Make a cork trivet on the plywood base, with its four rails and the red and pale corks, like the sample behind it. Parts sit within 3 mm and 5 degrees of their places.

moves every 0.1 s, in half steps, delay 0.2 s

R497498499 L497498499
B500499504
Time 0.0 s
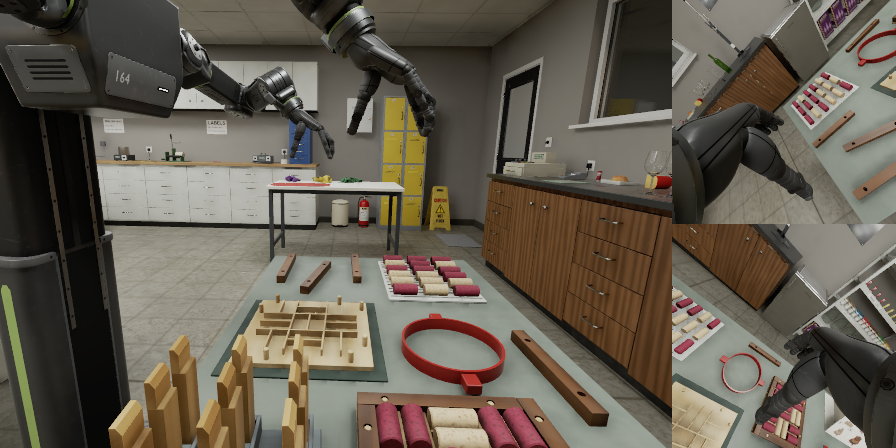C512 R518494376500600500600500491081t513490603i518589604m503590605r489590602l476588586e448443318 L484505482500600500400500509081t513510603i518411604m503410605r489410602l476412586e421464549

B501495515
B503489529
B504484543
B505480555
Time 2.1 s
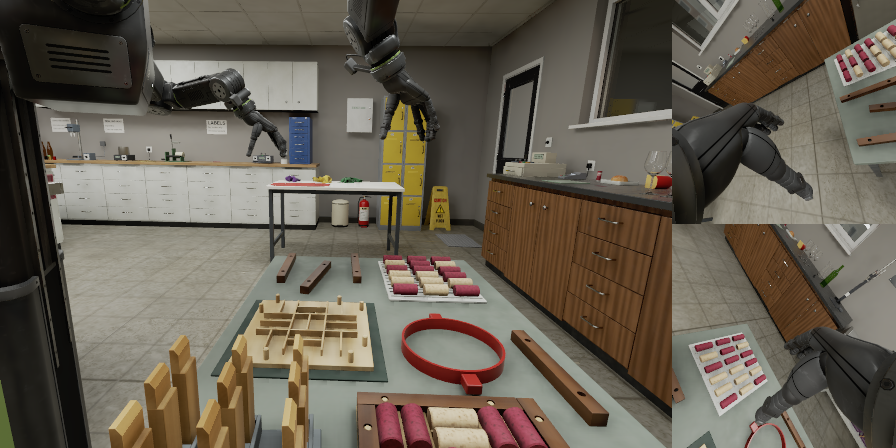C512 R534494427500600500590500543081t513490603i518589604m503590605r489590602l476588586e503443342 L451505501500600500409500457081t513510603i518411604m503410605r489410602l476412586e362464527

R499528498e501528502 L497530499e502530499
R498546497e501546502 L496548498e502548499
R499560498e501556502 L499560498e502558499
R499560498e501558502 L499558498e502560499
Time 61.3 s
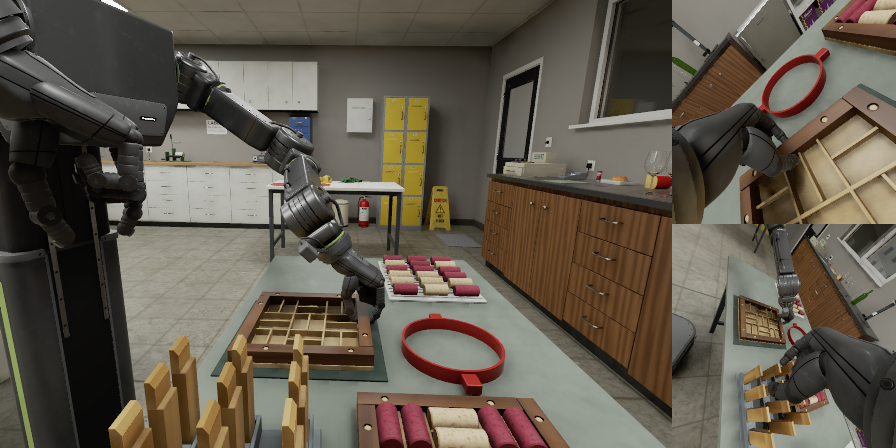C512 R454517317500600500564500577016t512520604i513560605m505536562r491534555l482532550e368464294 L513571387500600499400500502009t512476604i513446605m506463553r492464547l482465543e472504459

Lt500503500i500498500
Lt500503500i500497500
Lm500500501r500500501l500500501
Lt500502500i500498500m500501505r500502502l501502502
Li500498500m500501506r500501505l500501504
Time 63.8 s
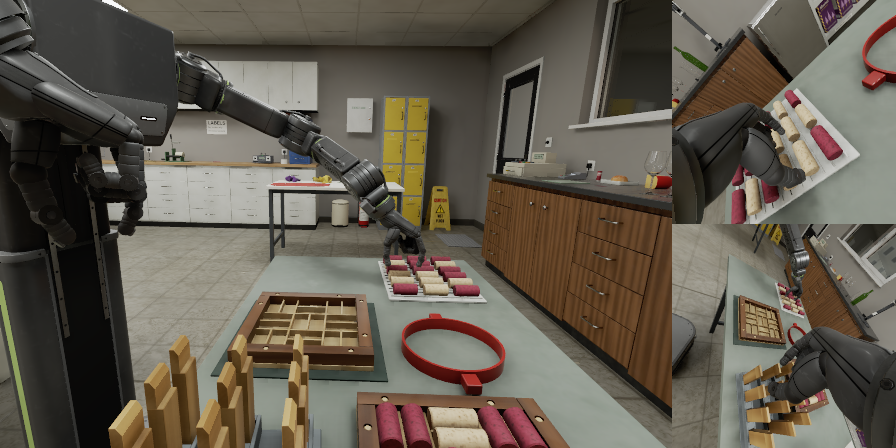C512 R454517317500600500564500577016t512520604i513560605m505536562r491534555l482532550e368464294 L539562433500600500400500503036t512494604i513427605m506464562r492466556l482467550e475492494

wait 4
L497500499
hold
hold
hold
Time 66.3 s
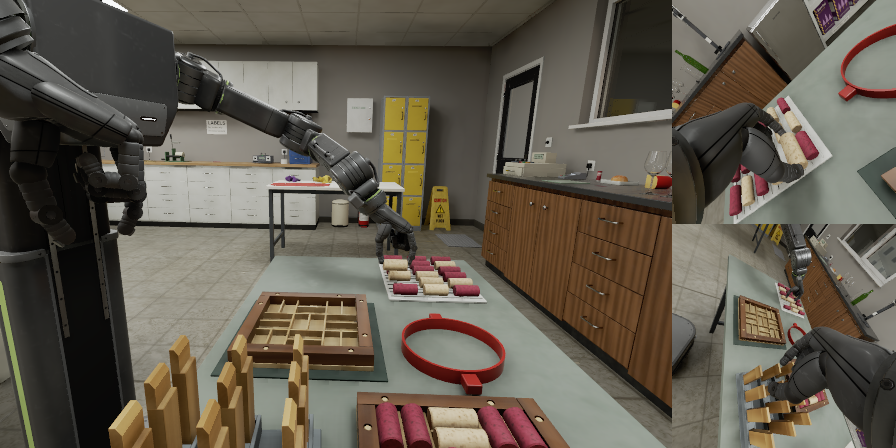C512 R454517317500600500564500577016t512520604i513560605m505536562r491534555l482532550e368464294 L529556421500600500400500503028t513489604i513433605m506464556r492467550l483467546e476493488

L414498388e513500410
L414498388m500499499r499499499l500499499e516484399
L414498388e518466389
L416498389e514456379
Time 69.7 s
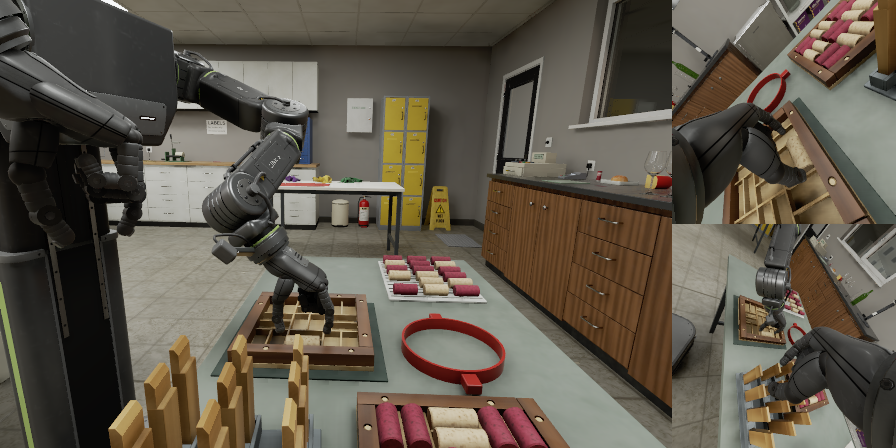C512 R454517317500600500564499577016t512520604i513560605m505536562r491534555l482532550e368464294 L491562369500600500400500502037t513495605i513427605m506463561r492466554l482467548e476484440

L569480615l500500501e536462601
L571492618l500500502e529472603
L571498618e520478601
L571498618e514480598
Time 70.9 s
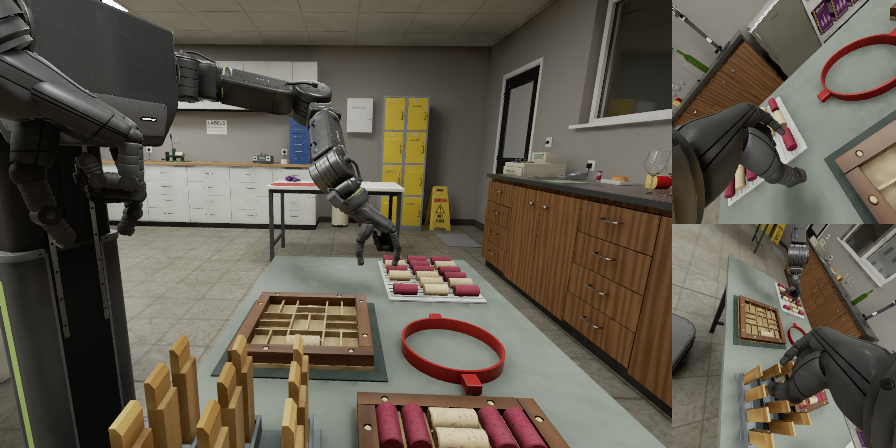C512 R454517317500600500564499577016t512520604i513560605m505536562r491534555l482532550e368464294 L526556423500600500400500501037t513495605i512427605m506463562r492466556l482467550e483472487

L558522594e488506536
L541532569e492514518
L524534542e497518502
L511526519
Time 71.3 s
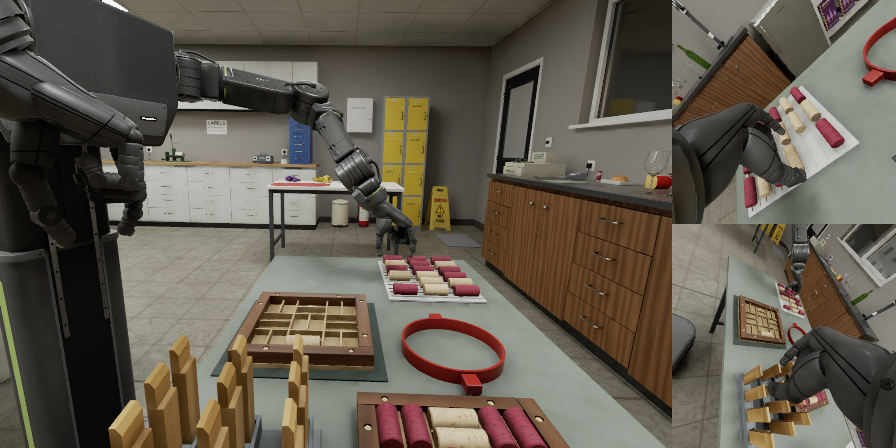C512 R454517317500600500564500577016t512520604i513560605m505536562r491534555l482532550e368464294 L537559441499600500400499502037t513495605i512427605m506463562r492466556l482467550e480472494

hold
L498506501
hold
hold
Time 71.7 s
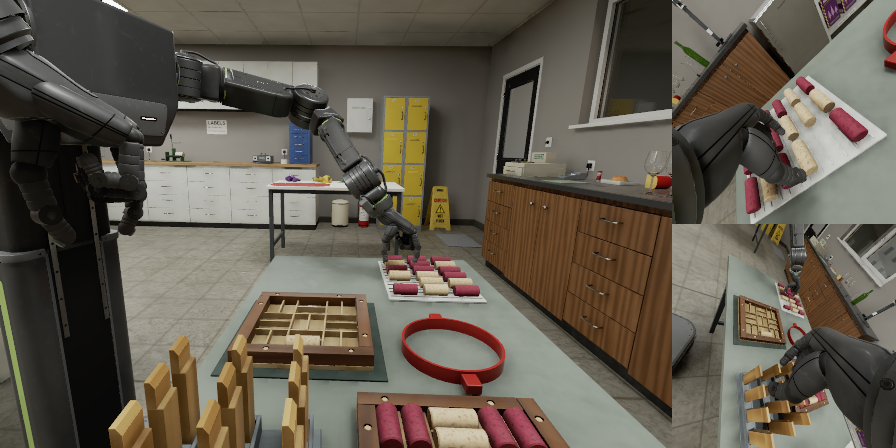C512 R454517317500600500564500577016t512520604i513560605m505536562r491534555l482532550e368464294 L539562443499600500400499502037t513495605i512427605m506463562r492466556l482467550e480474494

hold
L498514501
L498530501499498498500
L497540502
L497540502t499498500i500502500
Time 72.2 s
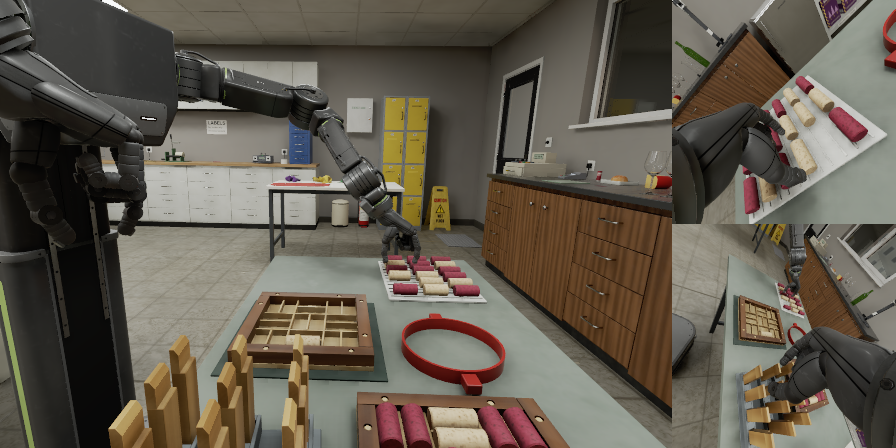C512 R454517317500600500564500577016t512520604i513560605m505536562r491534555l482532550e368464294 L539564443499600500400499502037t513495605i512427605m506463562r492466556l482467550e480475493

L498530504t499496500i500504500
L498518501t500496500i500504500
Lt500496500i500505500
L498498501t500497500i500504500
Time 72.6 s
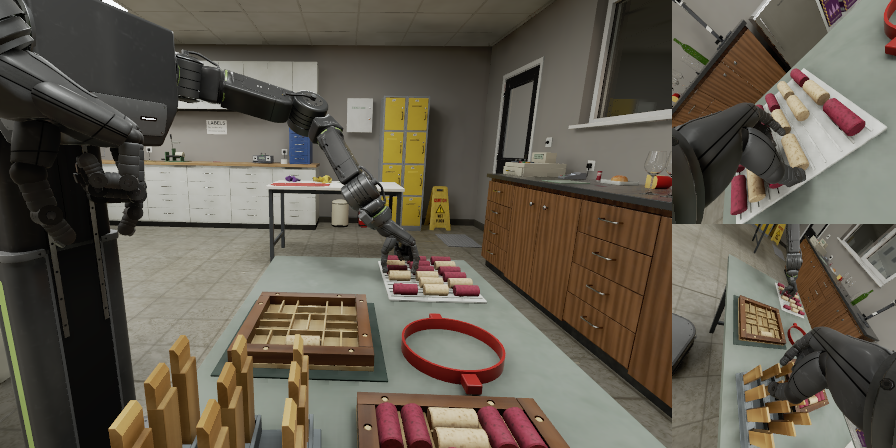C512 R455517317500600500564500577016t512520604i513560605m505536562r491534555l482532550e368464294 L539570443500600500400500502032t512492605i512431605m506463562r492466556l482467550e480479492

L498476501t500499500i500502500
L496452498t501493499i501507499m500500499r500500499l500500499e502468512
L482428476t501487498i501513498m500500497r500500497l501500498e507456508
L464420452t501485498i502514498
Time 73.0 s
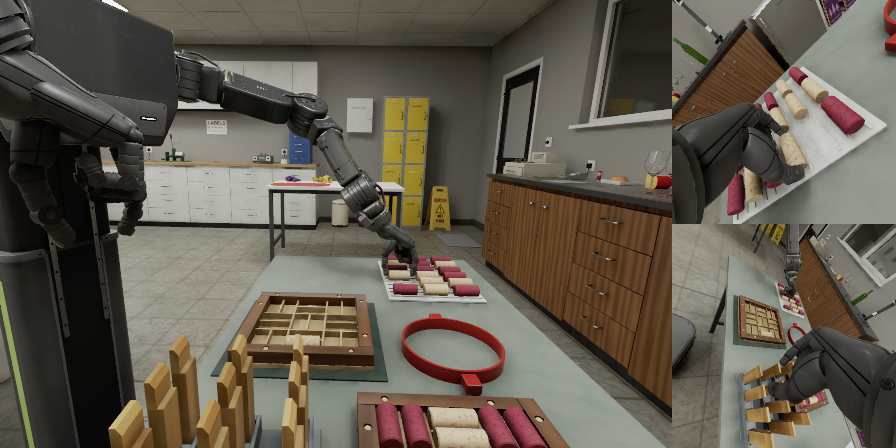C512 R454517317500600500564500577016t512520604i513560605m505536562r491534555l482532550e368464294 L539569443500600500400500502031t512491605i512432605m506463562r492466555l482467550e480478493

L443434424t501483498i502516498m500500497r500500498l501500498
L427458403m500500497r500500498l500500498
L420480391r500500498l500500498e517500440
L416492384m500500497r500500498l500500498e518504426
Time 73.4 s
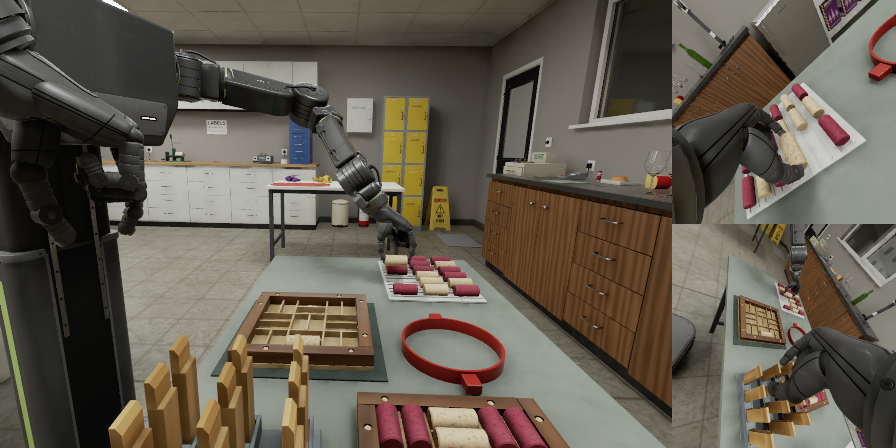C512 R454517317500600500564500577016t512520604i513560605m505536562r491534555l482532550e368464294 L531557433500600500400500501029t513490604i513433605m506463558r492466552l483467547e481472492

L415496383500502500500
L413498383i501516497m500500498r500500498l500499498
L413498383e507520402
L413498383m500499498r500499498l500499498e501520401
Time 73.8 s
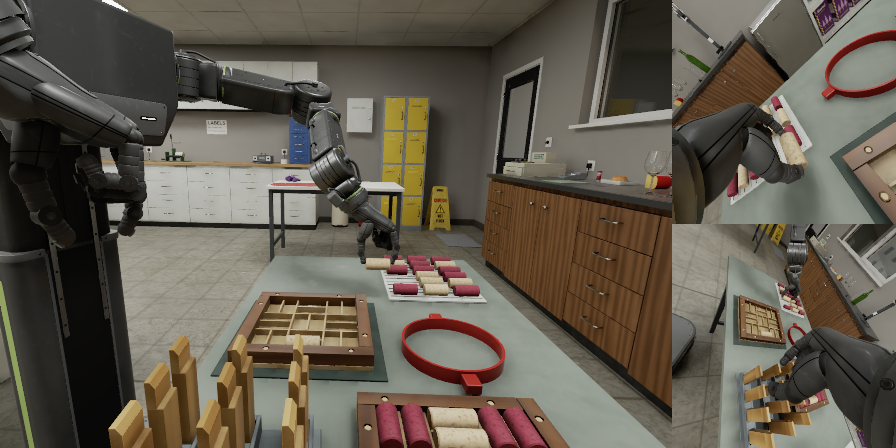C512 R454517317500600500564500577016t512520604i513560605m505536562r491534555l482532550e368464294 L518556413501600500400501502029t513490604i513433605m506463555r492466550l482467545e484474479

L416498384e496516392
L416500384e490504381
L414502385r499499499l500499499e483502376
L418506388e473512380
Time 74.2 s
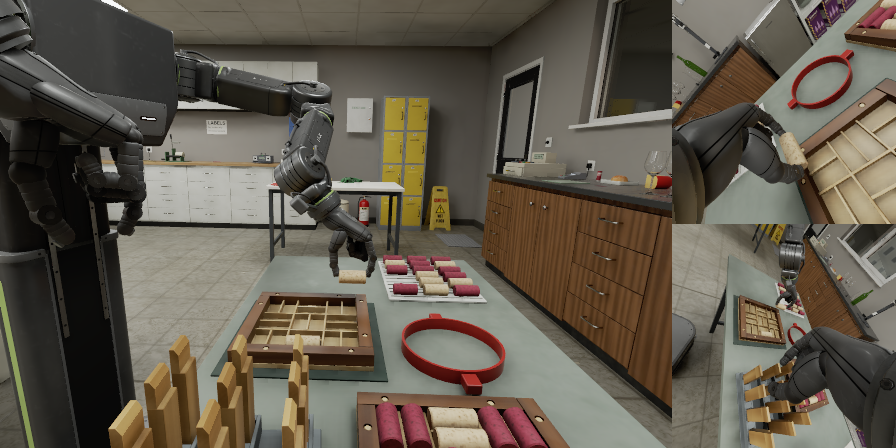C512 R454517317500600500564500577016t512520604i513560605m505536562r491534555l482532550e368464294 L506556396501600500400501502029t513490604i513434605m506462553r492465548l482466543e484476462

L428516405e469524400
L444526426
L465528458498502501500
L482524480
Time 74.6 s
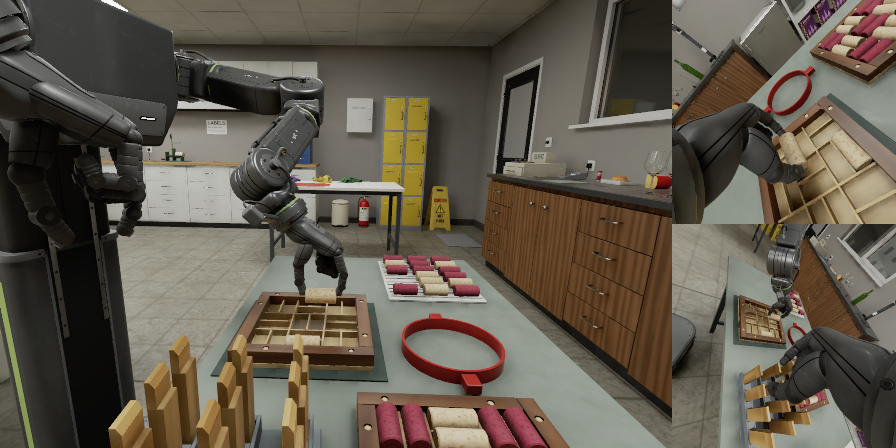C512 R454517317500600500564500577016t512520604i513560605m505536562r491534555l482532550e368464294 L492558377501600500400501502029t513490604i513434605m506462553r491465547l482465543e479479444

L493514495
L498508501500500500500
hold
hold
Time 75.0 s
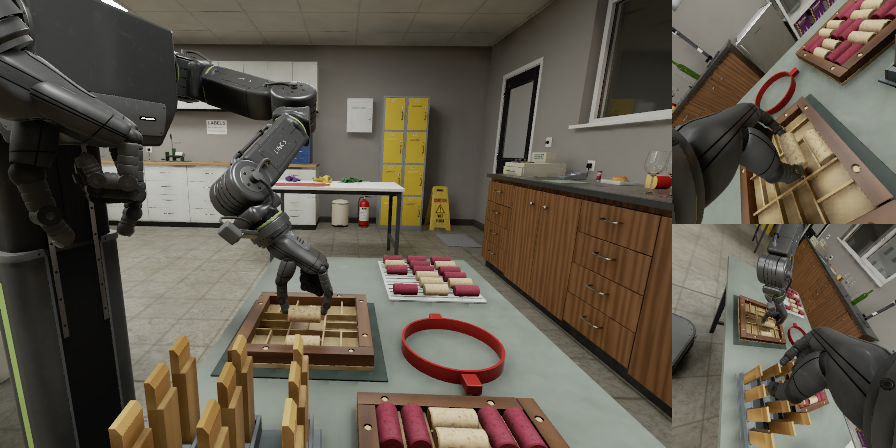C512 R454517317500600500564500577016t512520604i513560605m505536562r491534555l482532550e368464294 L490562374500600500400500503029t513490604i513434605m506462553r491465547l482465543e477482441

hold
L499498503
hold
hold
L500498504
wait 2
L499498503
hold
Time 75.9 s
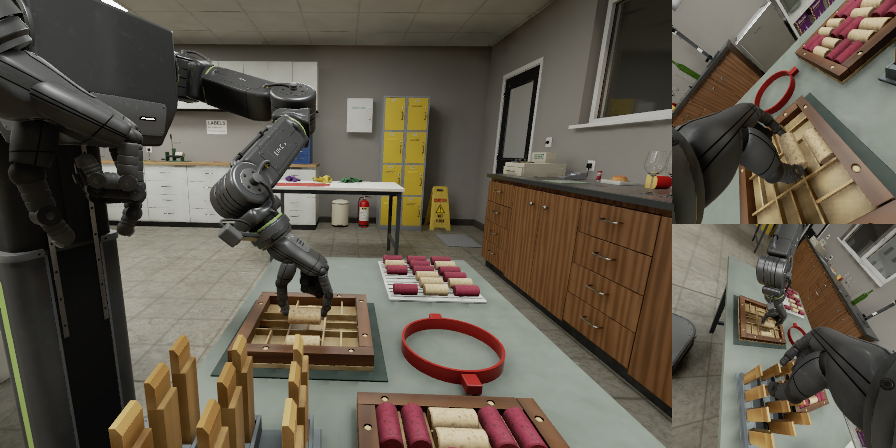C512 R454517317500600500564500577016t512520604i513560605m505536562r491534555l482532550e368464294 L490562374500600500400500503029t513490604i513434605m506462553r491465547l482465543e477482441

hold
L498510501
L498522501500498500500t502485498i501514498r500499499
L498532501
L498536501t501486498
L499530503i501513498
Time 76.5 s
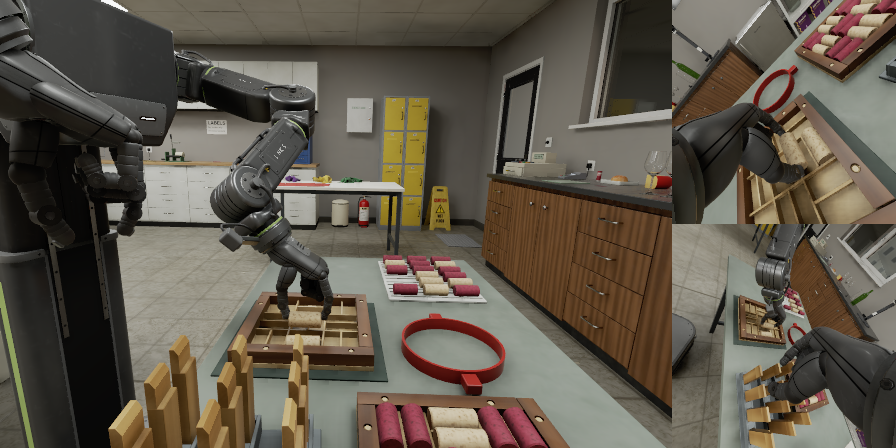C512 R454517317500600500564500577016t512520604i513560605m505536562r491534555l482532550e368464294 L490565374500600500400500502029t513490604i512434605m506462553r491464547l482465542e476484441

L499522503t500490499i501510499
L499512503t500496500i500503500
Lt500501500i500499500
Li500499500
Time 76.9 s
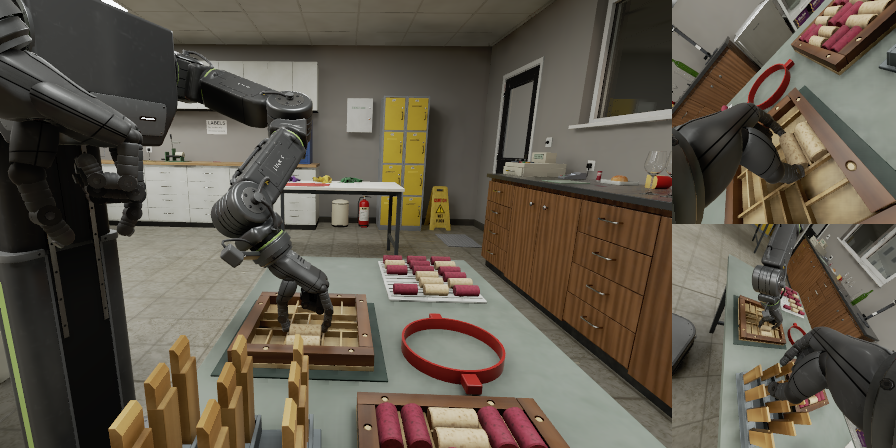C512 R454517317500600500564500577016t512520604i513560605m505536562r491534555l482532550e368464294 L490569374500600500400500502030t513490604i512433605m506462553r491464547l482465542e475487440

Lt500502500i500499500
Lt500502500i500498500
Lt500504500i500496500
Lt500502500m500500501r500501501l500500501
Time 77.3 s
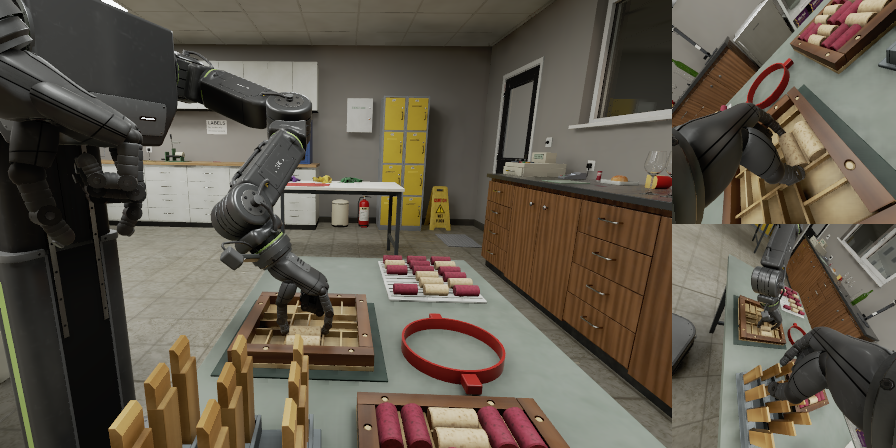C512 R454517317500600500564500577016t512520604i513560605m505536562r491534555l482532550e368464294 L490569374500600500400500502034t513493604i512430605m506462553r491464547l482465542e475487440

Lm500501505l501502502
Lm500500505r500502505l500501503
L499494503m500500505r500501504l500502505
L500476504m500500505l500501504e507482501
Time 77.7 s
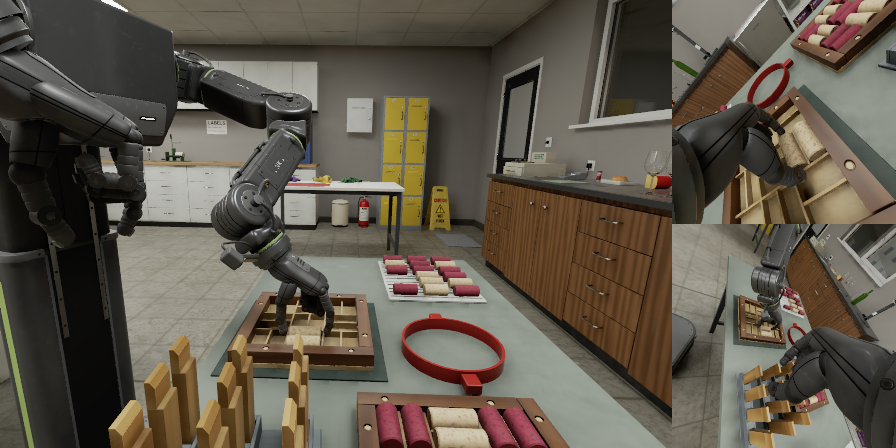C512 R454517317500600500564500577016t512520604i513560605m505536562r491534555l482532550e368464294 L490569374500600500400500502037t513495604i512428605m506463557r491465549l482466544e475487440

L505452509r500500502l500500503e516466512
L525432527t500499500l501500501e528452533
L550424548r500500502l501500501e535442554
L575442572l501500501e536448576
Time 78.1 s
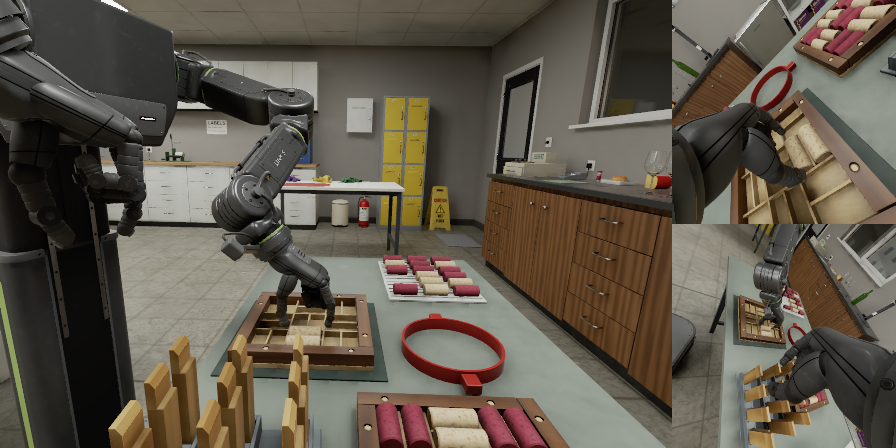C512 R454517317500600500564499577016t512520604i513560605m505536562r491534555l482532550e368464294 L491563375500600500400500502037t513495604i512428605m506463562r492466553l482467549e477483442

L591464588r500500502l500500501e531458588
L602484599l500500501e524472587
L605494601e517480587
L608496602r500500501e512484585
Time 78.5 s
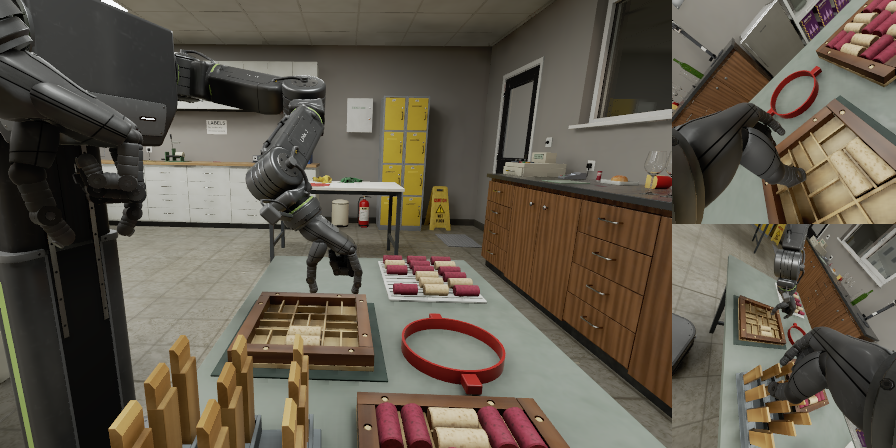C512 R454517317500600500564499577016t512520604i513560605m505536562r491534555l482532550e368464294 L505556388500600500400500502036t513494604i512428605m506463562r492466555l482467550e483475455

L606498603e507488574
L606498603e504488569
L606498603e500492562
L608498602e498496554
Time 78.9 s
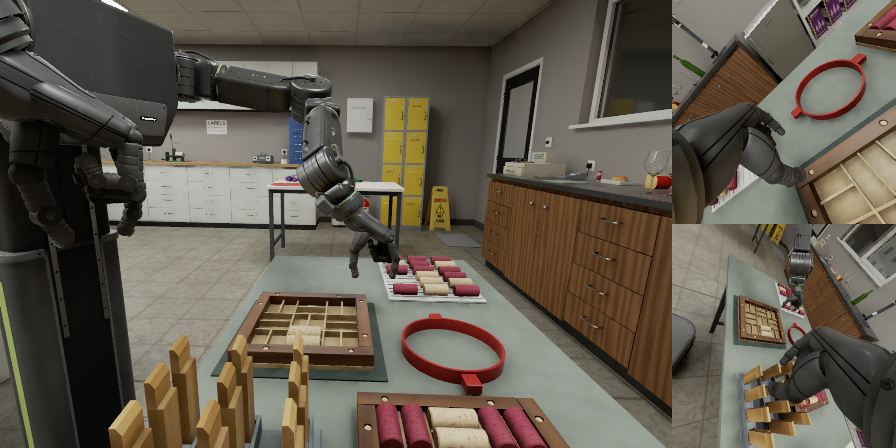C512 R454517317500600500564499577016t512520604i513560605m505536562r491534555l482532550e368464294 L523556404500600500400500502036t513494604i512428605m506463562r492466555l482467550e485473468

L608500602499502498500e495500549
L606502603e498506533
L603508600e497512523
L588520586
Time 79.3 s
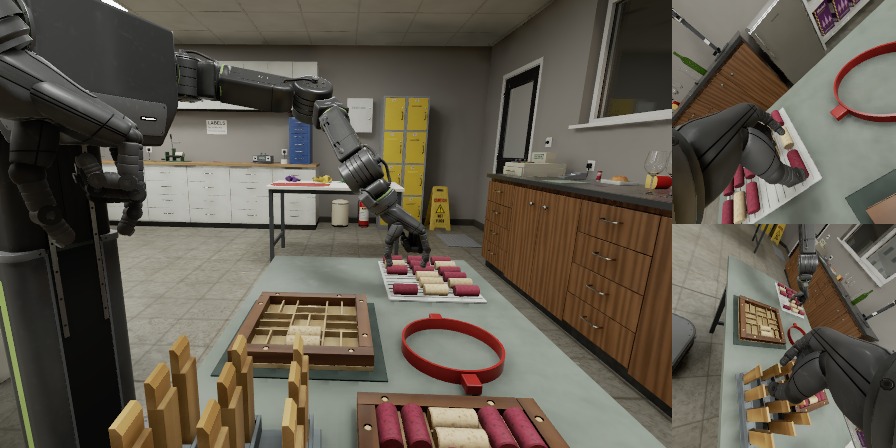C512 R454517317500600500564499577016t512520604i513560605m505536562r491534555l482532550e368464294 L541556420499600500400499503036t513494604i512428605m506463562r492466555l482467550e484472477

L567532566
L541534539
L518528520
hold
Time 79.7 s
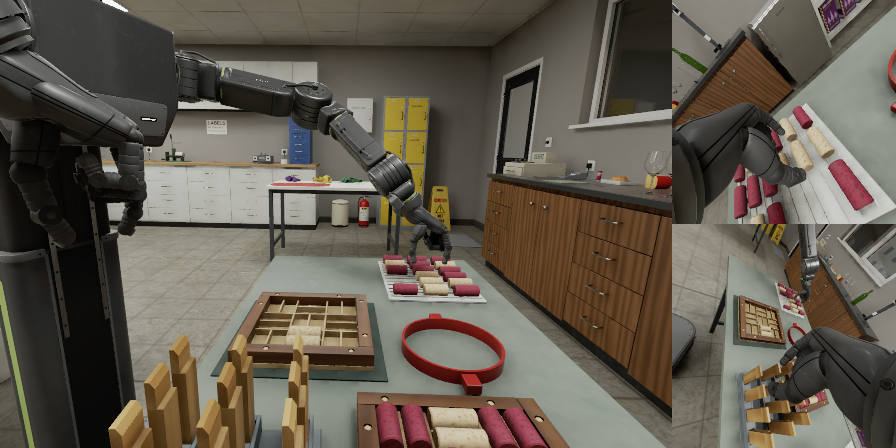C512 R455517317500600500564500577016t512520604i513560605m505536562r491534555l482532550e368464294 L554560432500600500400500503036t513494604i512428605m506463562r492466555l482467550e484476478

hold
hold
hold
hold
L498500501
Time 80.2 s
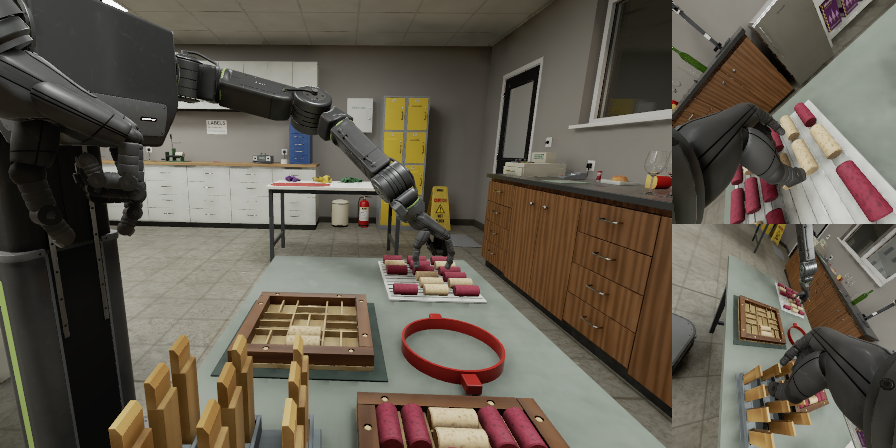C512 R454517317500600500564500577016t512520604i513560605m505536562r491534555l482532550e368464294 L555562433500600500400500503036t513494604i512428605m506463562r492466555l482467550e483478477

L496500500
hold
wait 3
L498514501
L497530502
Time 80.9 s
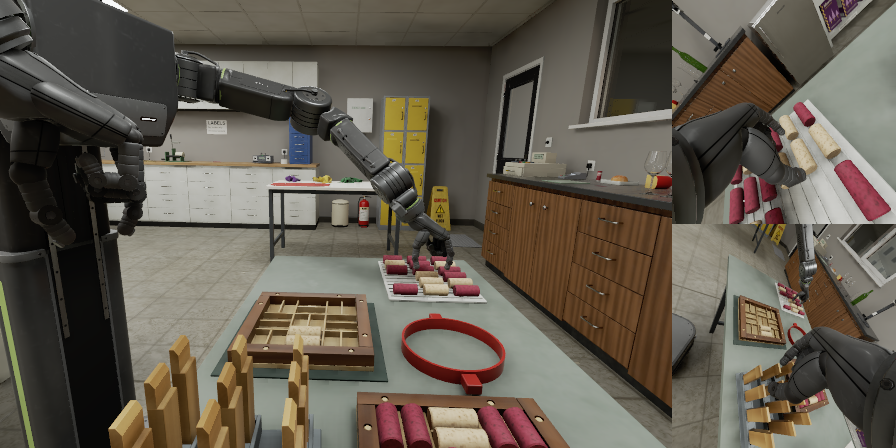C512 R454517317500600500564500577016t512520604i513560605m505536562r491534555l482532550e368464294 L554562433500600500400500503036t513494604i512428605m506463562r492466555l482467550e483478477

L496542500
L498540501t500497500i501502500
L497530502t500495500i501505500
L498516501i500505500
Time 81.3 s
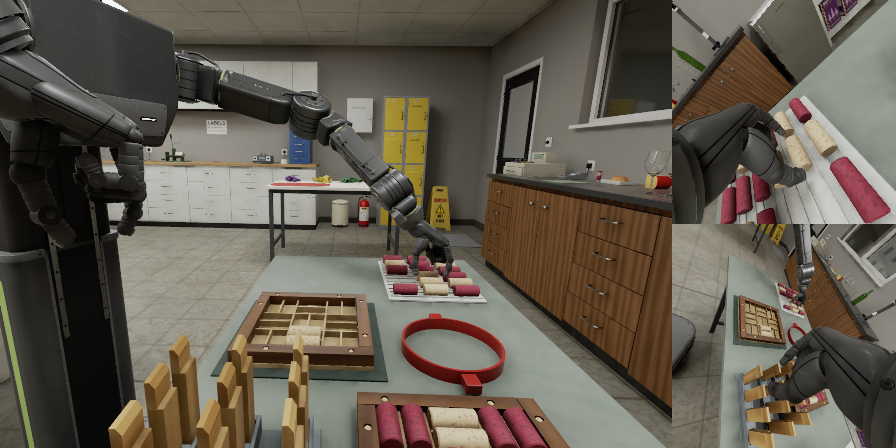C512 R454517317500600500564500577016t512520604i513560605m505536562r491534555l482532550e368464294 L554568433500600500400500503035t513493604i512428605m506463562r492466555l482467550e482482474

Lt500496500i500505500
L498498501i500503500
L497476502t500491499i501508499m500500499r500500498l500500499
L493452499t500485498i501514498m500500497l501500498e508462518
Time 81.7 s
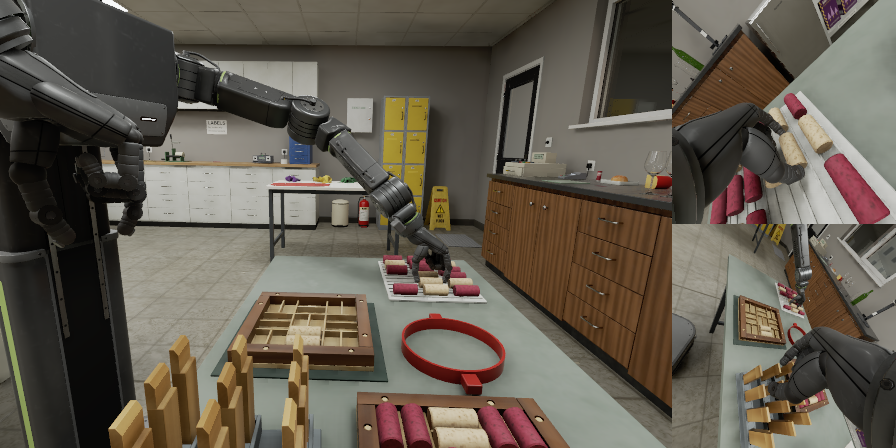C512 R454517317500600500564500577016t512520604i513560605m505536562r491534555l482532550e368464294 L554570433500600500400500503031t513490604i513432605m506463562r492466555l482467550e482484473

L472428486t500485498i501515498r500500497e512440530
L444418470t501483498i501516498m500500497l501500498
L412434453m500500497r500500498l500500498
L390456440r500500498l500500498
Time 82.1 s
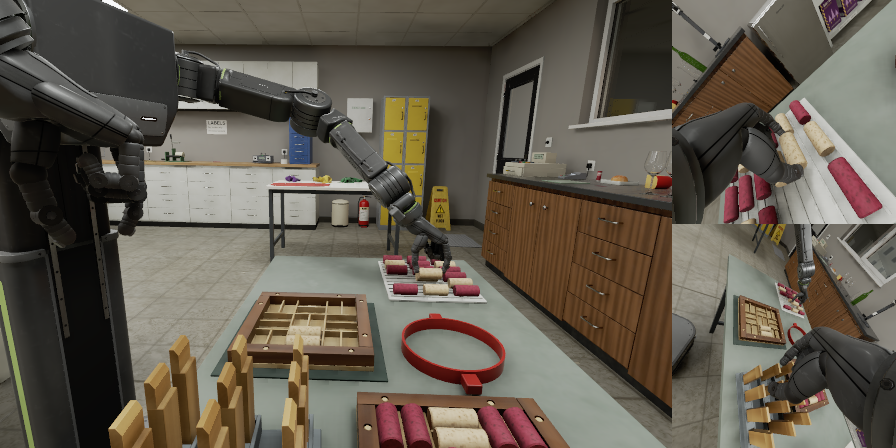C512 R455517317500600500564500577016t512520604i513560605m505536562r491534555l482532550e368464294 L551561430500600500400500503028t512489604i512433605m506463559r492466553l483467548e484476478

L378480431t501484498m500500497r500500498l500500498
L374490427e503496485
L371496426m500500498r500500498l500499498e504500470
L371498426e504502463
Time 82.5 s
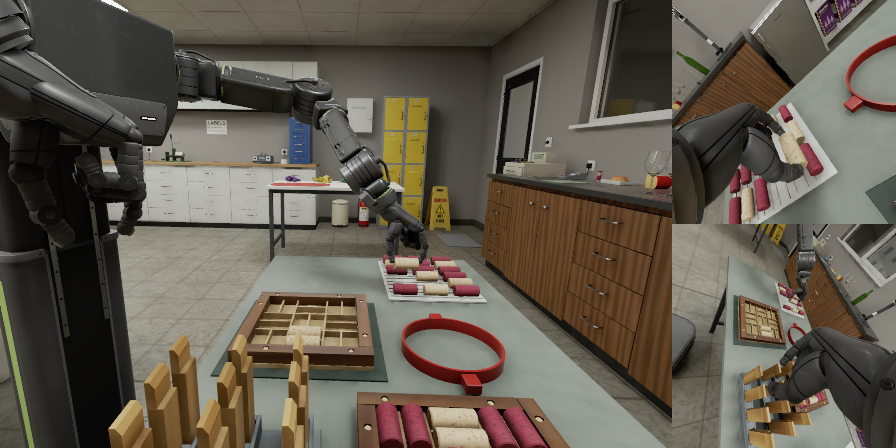C512 R454517317500600500564500577016t512520604i513560605m505536562r491534555l482532550e368464294 L533556420501600500400501502028t513489605i512432605m506463555r492466550l482467546e484472480

L371500426m500499498r500499498l500499498e504510450
L371500426e502514443
L371502426e499520434
L375506428e498514423
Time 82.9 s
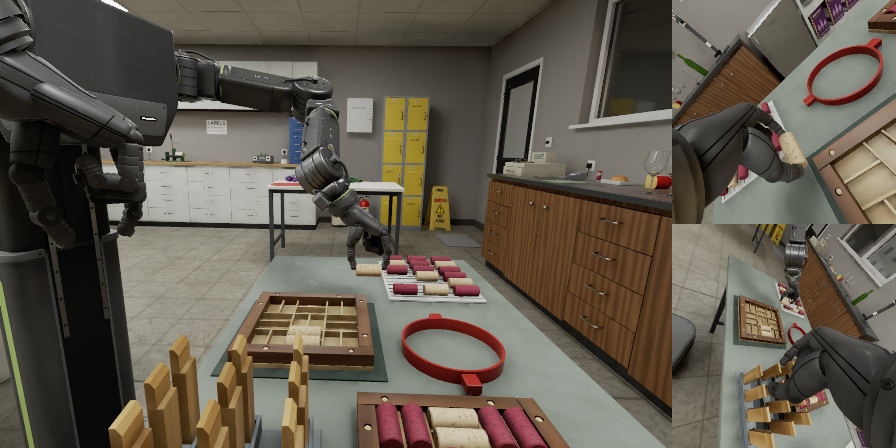C512 R454517317500600500564500577016t512520604i513560605m505536562r491534555l482532550e368464294 L509556406501600500400501502029t513489605i512432605m506462553r492465548l482466543e484472473

L392516439r500499499l500499499e495510418
L414528454e492514424
L446530473
L473526488
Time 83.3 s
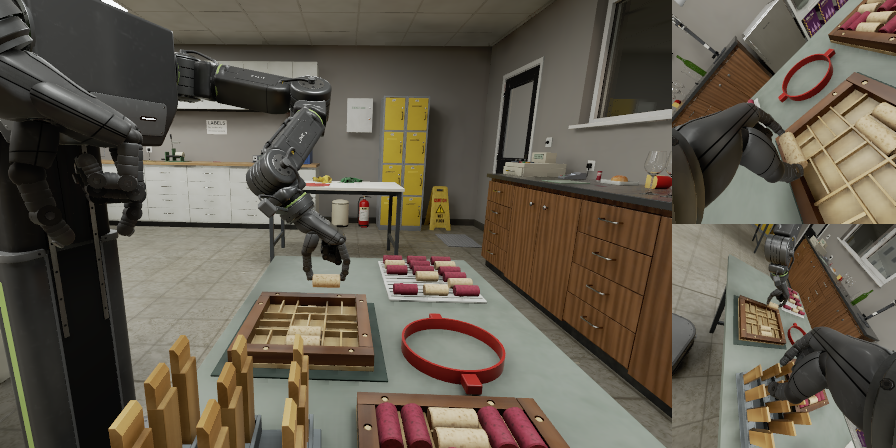C512 R454517317500600500564500577016t512520604i513560605m505536562r491534555l482532550e368464294 L492559396501600500400501503029t513489605i512432605m506462553r492465547l482465542e484475461

hold
L497506502
hold
hold
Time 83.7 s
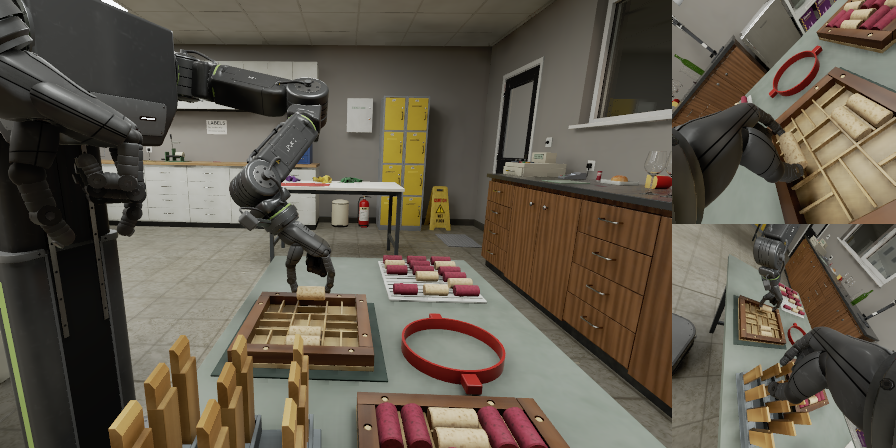C512 R454517317500600500564500577016t512520604i513560605m505536562r491534555l482532550e368464294 L491561395500600500400500503029t513489605i512432605m506462553r492464547l482465542e483477458

hold
L498510501501498502500
L498522501t501485498i502515498r499499500
L498532501t501486498
L498536501500498500500i502514498
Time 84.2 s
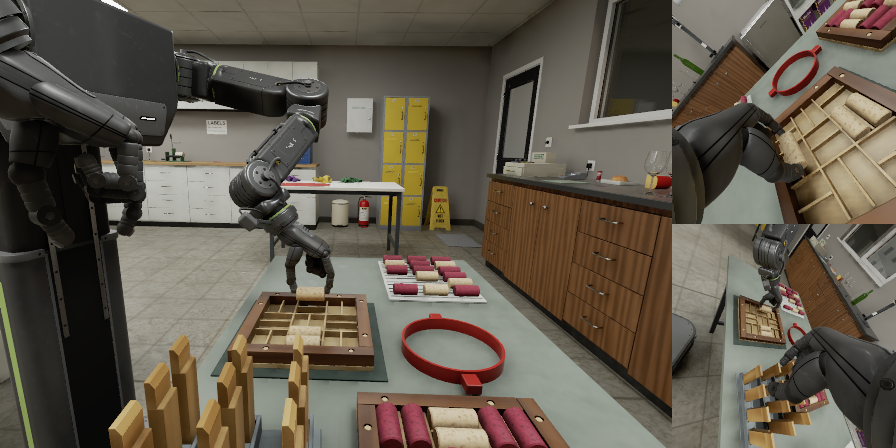C512 R454517317500600500564500577016t512520604i513560605m505536562r491534555l482532550e368464294 L490562395500600500400500502029t513489605i512432605m506462553r492464547l482465542e483478457

L498530501t501487498i501514498
L498522501t500490499i500511499
L499512503t500497500i500504500
Lt500501500i500499500
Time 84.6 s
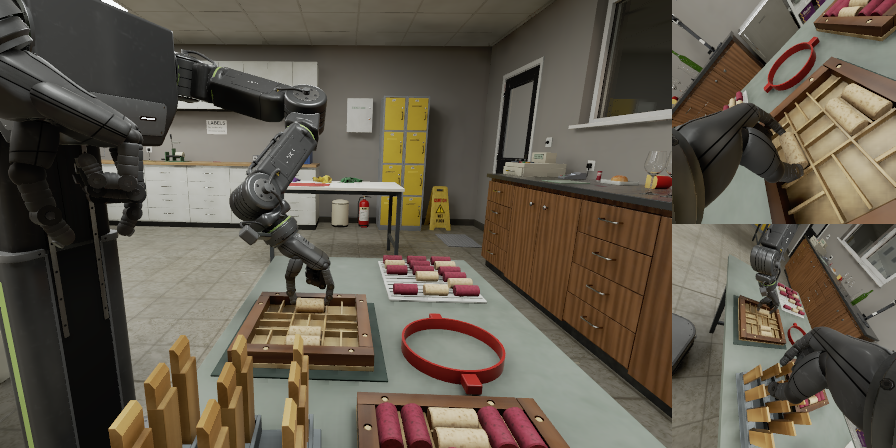C512 R454517317500600500564500577016t512520604i513560605m505536562r491534555l482532550e368464294 L490568395499600501400499501029t512489604i513432605m506462553r491464547l482465542e481482456

Lt501501500i501499500
Lt501501500i501498500
Lt500502500i500498500
Lt501504500i500497500
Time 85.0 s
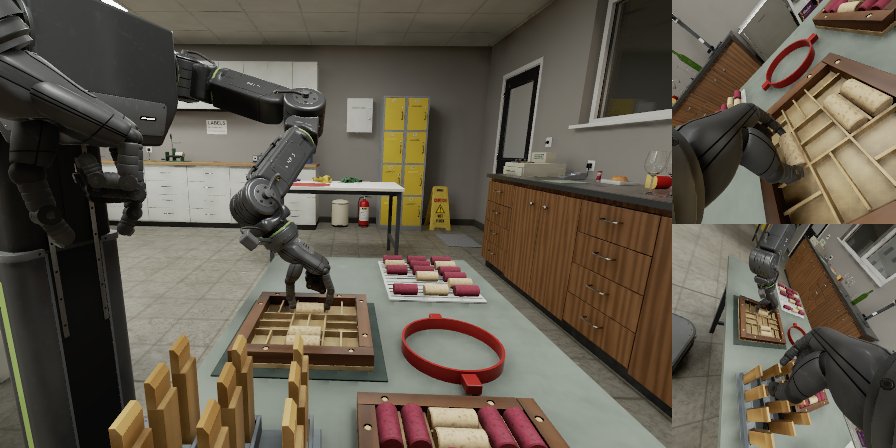C512 R454517317500600500564500577016t512520604i513560605m505536562r491534555l482532550e368464294 L490569395499600501400499501032t512491605i513430605m506462553r491464547l482465542e481482456

Lt500504500m500500501r500501501l500500501
L498496501t500502500m500501505r500500503l501502502
L499478503m500500505r500501504l500501503
L503456505i499500500m500500505l501502505e509468508
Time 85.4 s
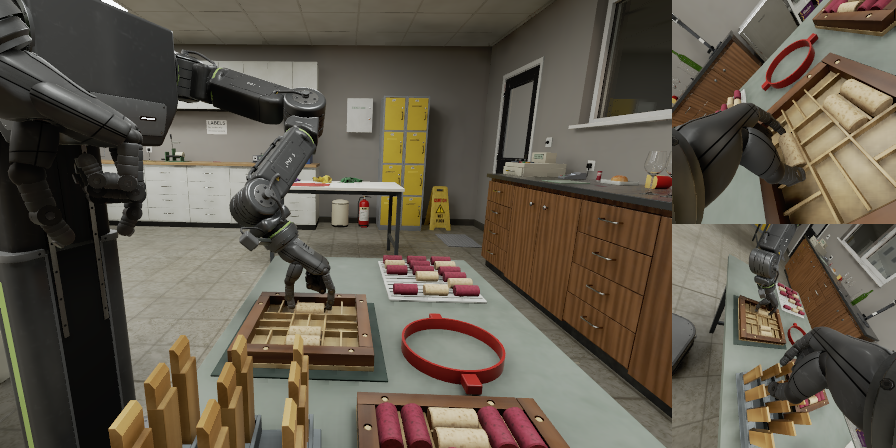C512 R454517317500600500564500577016t512520604i513560605m505536562r491534555l482532550e368464294 L490569395500600500400500501037t513494605i513428605m506462553r491464548l481465543e481482456

L523436521m500500504r501502504e516450528
L547428538m500501504r500501504l500500502e518442547
L575442559r500501503l500500501e516444569
L592462574l500500501e510460575
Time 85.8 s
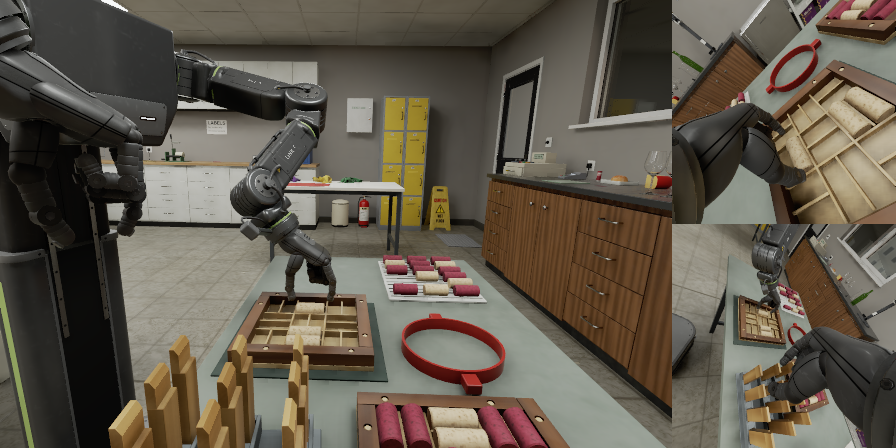C512 R454517317500600500564499577016t512520604i513560605m505536562r491534555l482532550e368464294 L493561397500600500400500501037t512495605i512427605m506463561r492466553l482467548e483476460

L604482582r500500501e505470578
L607492584l500500501e500480573
L610496585499500498500e498484561
L608498586e495490560
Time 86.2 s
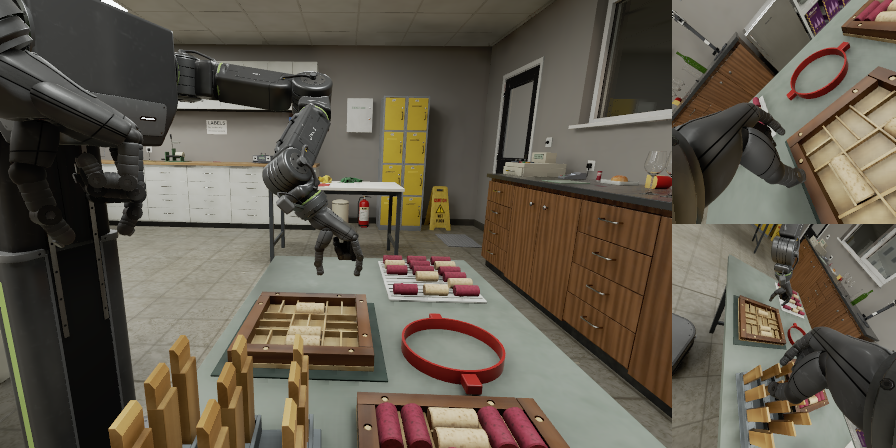C512 R454517317500600500564499577016t512520604i513560605m505536562r491534555l482532550e368464294 L507556407499600500400499501037t512495605i512427605m506463562r492466555l482467549e485470473

L608498586e491506560
L608500586l501500501
L609498588
L609502588
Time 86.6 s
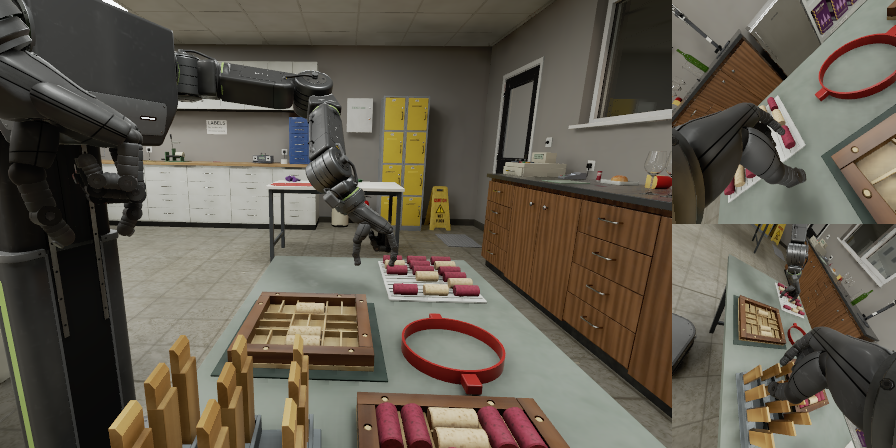C512 R454517317500600500564499577016t512520604i513560605m505536562r491534555l482532550e368463294 L525556421499600500400499501037t512495605i512427605m506463562r492466555l482467549e484469483

L608504586
L604510582
L587522568
L564532551
